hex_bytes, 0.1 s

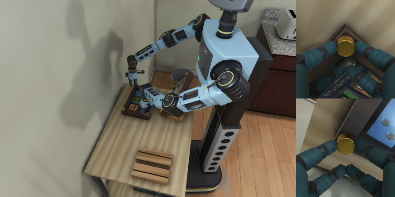R -140 1025 1114, -5 100 -1, 25 0 -97, 19, tips 19 -18 130, 19 18 130, -19 7 127, -19 -6 127. L -33 1025 842, -2 100 4, -92 0 -40, 20, tips 19 18 131, 19 -18 131, -19 -8 129, -19 8 129. Base. Camera 1089, -2 73 68, 100 2 0

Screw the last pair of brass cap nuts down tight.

8047CB7F5826803AD0F5C80080080080080E8008008008008007F18018067C27FD822802ACFF378008008008007F2801800800800800800800800800800
